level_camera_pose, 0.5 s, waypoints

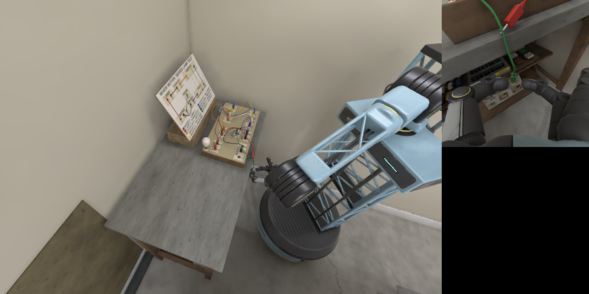R 260 1011 615, -68 36 63, 73 23 65, 22, tips 0 -24 158, 30 125 157, 0 22 160, -30 125 157. Base. Camera 1732, 5 79 61, 100 -6 0
R565753404432536563573523565022t500500500i500500500m500500500r500500500 B500500500

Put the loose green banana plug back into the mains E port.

R561754407432537564573523564023i500501500
